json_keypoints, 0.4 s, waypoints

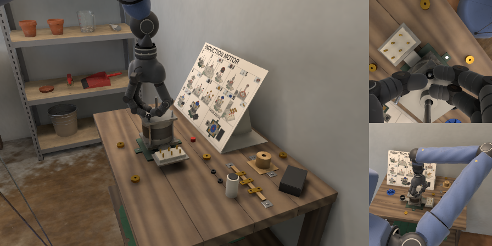R 631 -92 147, -1 0 -100, -76 65 0, 4, tips 0 -16 159, 15 13 161, -15 9 159. Base. Camera 481 -881 542, 28 84 -47, 95 -31 0
{"arm": {"points": [631.9, -91.5, 266.6, 640.4, -99.7, 146.6, 622.2, -84.1, 146.6], "thumb": [0.0, -15.8, 159.0], "index": [15.2, 12.9, 160.6], "middle": [-15.2, 8.5, 159.0]}, "base": [0.0, 0.0, 0.000]}

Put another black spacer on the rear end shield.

{"arm": {"points": [631.7, -91.8, 257.6, 638.7, -98.7, 137.6, 623.5, -85.7, 137.6], "thumb": [0.0, -13.1, 157.5], "index": [15.2, 8.6, 158.5], "middle": [-15.2, 8.7, 159.1]}}
